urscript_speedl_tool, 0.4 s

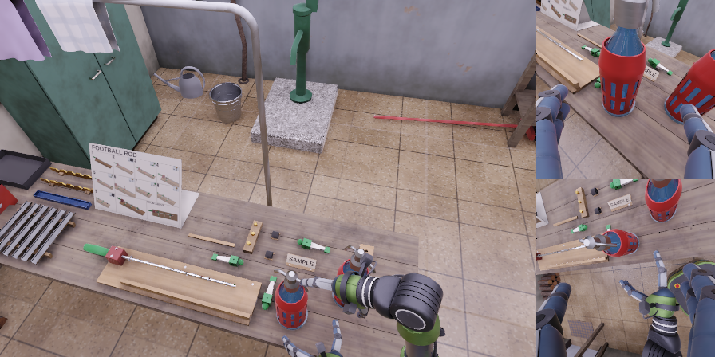R 111 801 314, -24 93 28, 89 32 -33, 126, tips 0 -75 145, 12 74 146, -12 74 147. L 66 1024 296, -27 48 83, 95 -3 32, 126, tips 0 75 145, 12 -74 146, -12 -75 146. Base. Camera 1217, -4 76 65, 100 5 0

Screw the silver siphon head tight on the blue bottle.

speedl(in_tool([-0.003, 0.000, -0.002, 0.00, 0.00, 0.00]), a=5) # right
rq_move(0) # right
set_thumb([0.000, 0.000, 0.000]) # right
set_index([0.000, 0.000, 0.000]) # right
set_middle([0.000, 0.000, 0.000]) # right
speedl(in_tool([-0.001, -0.001, -0.004, 0.01, -0.01, 0.01]), a=5) # left
rq_move(0) # left
set_thumb([0.000, 0.000, 0.000]) # left
set_index([0.000, 0.000, 0.000]) # left
set_middle([0.000, 0.000, 0.000]) # left
set_base([0.000, 0.000, 0.000])
